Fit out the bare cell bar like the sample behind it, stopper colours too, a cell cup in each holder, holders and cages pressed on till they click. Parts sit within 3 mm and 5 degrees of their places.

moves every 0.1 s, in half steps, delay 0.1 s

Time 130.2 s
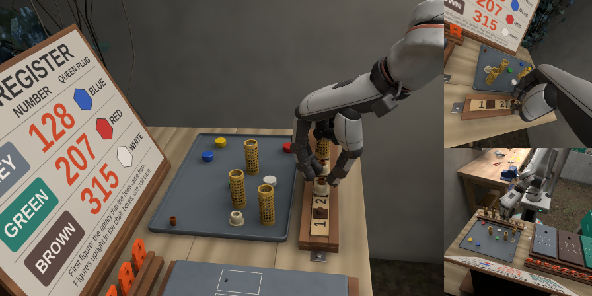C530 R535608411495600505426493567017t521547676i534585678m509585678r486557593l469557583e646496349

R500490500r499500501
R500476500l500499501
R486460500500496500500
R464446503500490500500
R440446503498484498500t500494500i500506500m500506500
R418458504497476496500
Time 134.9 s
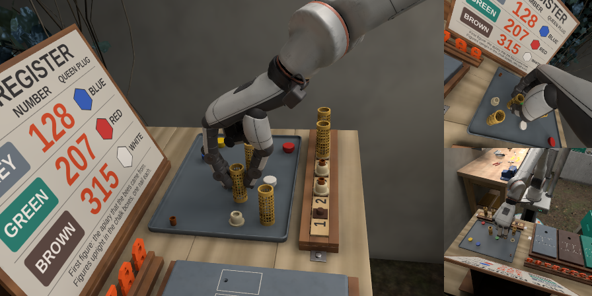C530 R499606412497600500407497538014t521548676i533583678m508584677r486558581l469559573e616499364

R561450517500518502500r499502499l500501499
R580460524500524502500
R591470529500528500500
R593478529500528498500r500502499
R595484528500528498500
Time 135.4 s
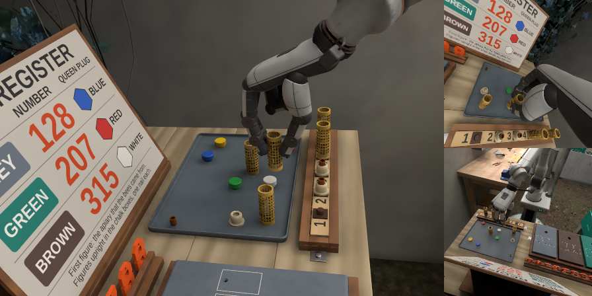C530 R518595418495600501417495556014t521548676i533583678m508584677r485560580l468560572e632496356

R591490527500526500500
R574504523500522498500
R555520516499516496500
R528528510
R510526502502502498500
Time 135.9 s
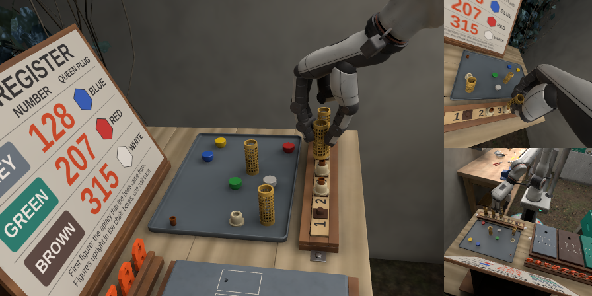C530 R537596424494600501430495571014t521548676i533583678m508584677r486562579l468560572e645496348

R502516500
hold
hold
hold
hold
R498504500498502500500
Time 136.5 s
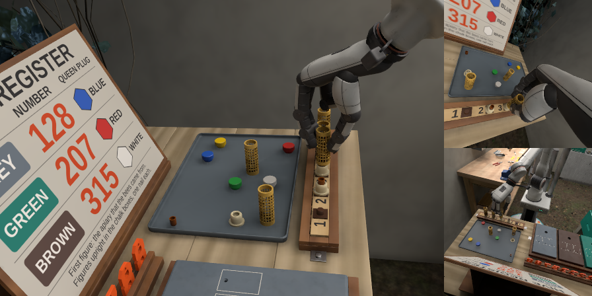C530 R537599424495600502430495571014t521548676i533583678m508584677r486562579l468560572e644496348

R498508500496502501500
R500508500t502528490m500488495
R500508500
R502508500
R502508500
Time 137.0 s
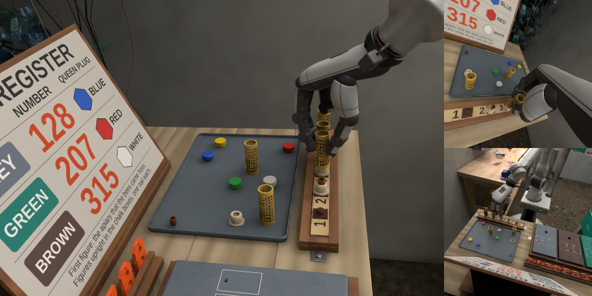C530 R537601424495600500431496572014t521548676i533583678m509584677r486562579l468560572e643496349

hold
hold
hold
R500504500
R500508500
R500510500
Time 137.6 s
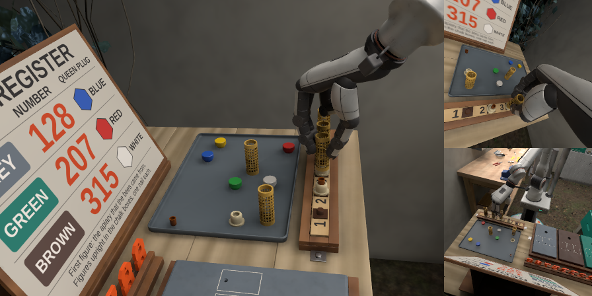C530 R537602424495600500431496572014t521548676i533583678m509584677r486562579l468560572e643496350

R502508500
R502510500
R502514500
R502518500498500500500
R502522500
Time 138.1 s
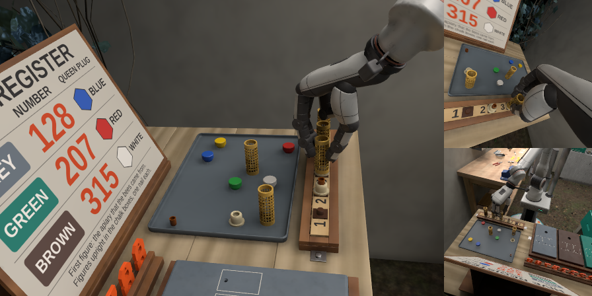C530 R537604424494600500431496572014t521548676i533583678m509584677r486562579l468560572e642496350

R502524500
R502526500t504529490
R502526500
hold
R504518499
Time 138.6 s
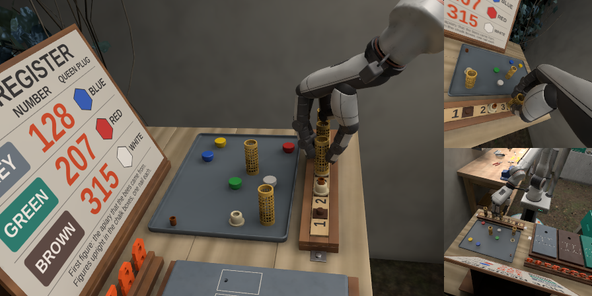C530 R537605424493600500431495572014t520547676i533582678m509583676r486562579l468560572e641496350

R504512499
R502506500
R502498500
R502494500
R502490500
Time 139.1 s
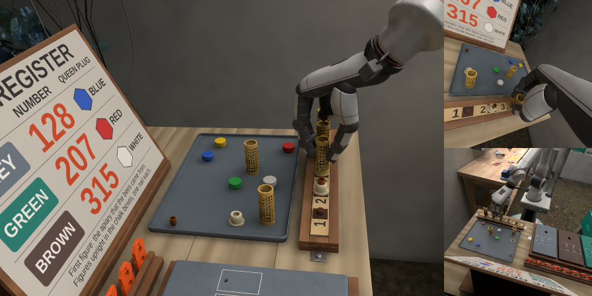C530 R537604424494600499431496572014t521547676i533582678m509583677r486562579l468560572e642496350

hold
hold
hold
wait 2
R500500500
R500502500
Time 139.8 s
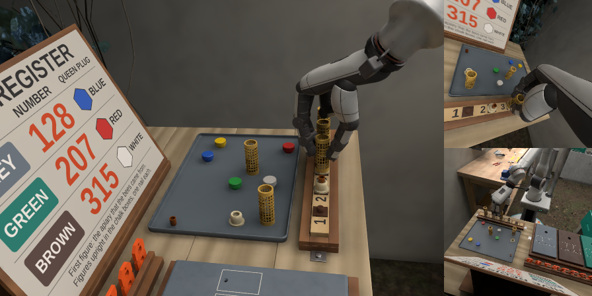C530 R537603424494600500431496572014t521547676i533582678m509583677r486562579l468560572e642496350

R502504500
Rt503522493i498489496m499490496
R502502498t501507498i499496499m500497499
Rt500499500i500501500m500501500
Rt500499500i500501500
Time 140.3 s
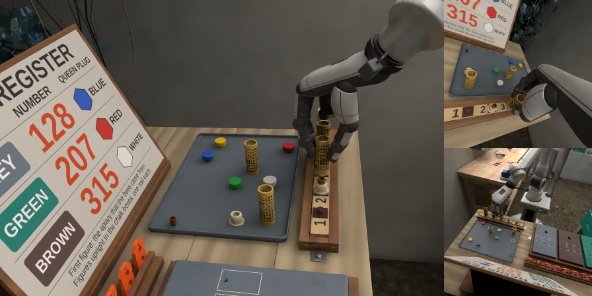C530 R537604424494600499431496572016t520546676i533583678m509584677r486562579l468560572e642496350

Rt500499500i500502500m500502500
Rt500498500i500502500m500502500
Rt500496500i500506500m500505500r500499502l500499502
Rt501497500i500506500m500506500r500500505l501497506
Ri500504500m500503501r500499506l501498504
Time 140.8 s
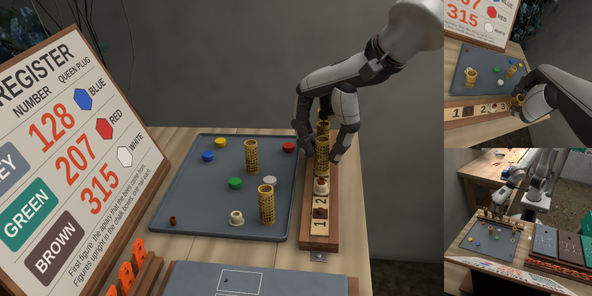C530 R537604424494600499431497572025t520542676i533589678m509589677r486561581l468559573e642496350

Rt501500500r500495506l501498507
Rr500496506l500500504
Rr500499506l500501504
Rr500501505l501500502
Rr500500503
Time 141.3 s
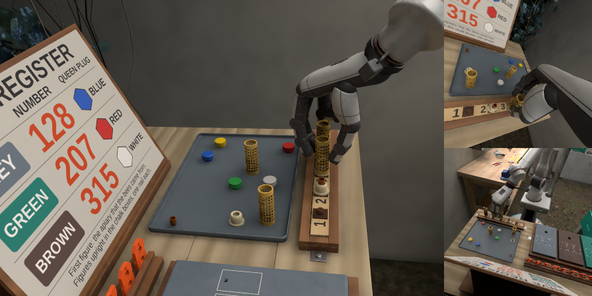C530 R537604424494600499431497572028t521542676i534591678m509591678r486557591l469558582e642496350

Rr500500502l500499501
R500496500r500500501l500499501
R500484500l500499501
R500468500l501499501
R498448498l501499501
R489436492t500503500i500497500m500497500l501500501
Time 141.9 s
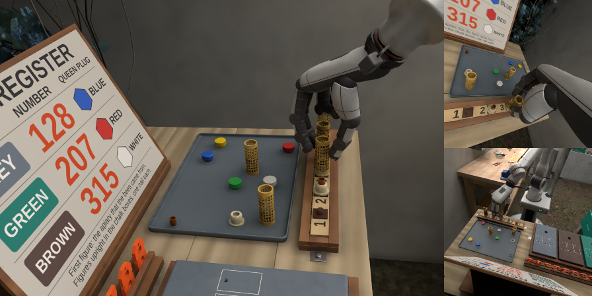C530 R537601424494600499431496572028t521542676i534591678m509591678r486557594l469556584e643496349

R462442477502498500500t500504499i500498499m500498499
R436458461502496498500t501513497i499493498m500494497r500500497l500501498
R422480451501494496500t500501500i500499500m500499500r500499500l500500501
R416494450t501508498i500495499m500495499r500500498l500500499
R415504448500496500500t500495502i501502501m500502502r500500501l500500501
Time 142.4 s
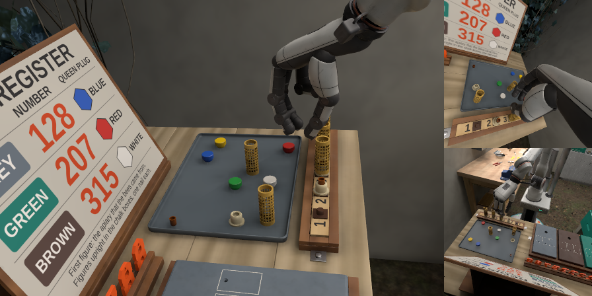C530 R525588416496600501429496570014t522550675i533586677m509586676r486557592l470556583e642496351

R418508450500494500500t500504499i500498499m500498499r500501499l500500499
R420514449502494500500t499494502i500503501m500503501r500500502l501500501
R422522453r500500501
R442534462500496502500
R460540474
